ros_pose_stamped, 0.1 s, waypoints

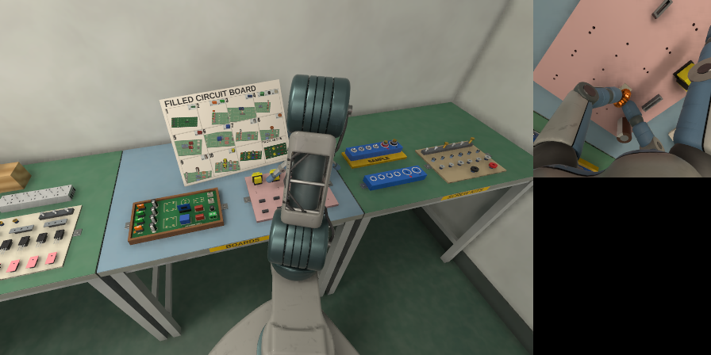R 428 -365 806, 0 0 -100, 92 -38 0, 9, tips 0 -14 158, 124 0 138, 0 14 158, -124 0 138. Base. Head -37 45. Camera 5 114 1436, 56 -42 -71, -60 -80 0
pose: {position: {x: 0.4279, y: -0.3650, z: 0.8060}, orientation: {x: -0.832, y: -0.555, z: -0.001, w: 0.001}}
gripper: {position: 0.0087}
thumb: {thumb_x: 0.0000, thumb_y: -0.0139, thumb_z: 0.1579}
index: {index_x: 0.1241, index_y: 0.0000, index_z: 0.1380}
middle: {middle_x: 0.0000, middle_y: 0.0138, middle_z: 0.1581}
ring: {ring_x: -0.1239, ring_y: 0.0000, ring_z: 0.1383}
base: {forward: 0.0000, left: 0.0000, turn_left: 0.000}
head: {pan: -0.644, tilt: 0.793}

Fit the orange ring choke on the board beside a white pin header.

pose: {position: {x: 0.4281, y: -0.3651, z: 0.8056}, orientation: {x: -0.832, y: -0.555, z: -0.001, w: 0.001}}
gripper: {position: 0.0000}
thumb: {thumb_x: 0.0000, thumb_y: -0.0107, thumb_z: 0.1561}
index: {index_x: 0.1232, index_y: 0.0000, index_z: 0.1392}
middle: {middle_x: 0.0000, middle_y: 0.0081, middle_z: 0.1549}
ring: {ring_x: -0.1231, ring_y: 0.0000, ring_z: 0.1392}
head: {pan: -0.642, tilt: 0.793}
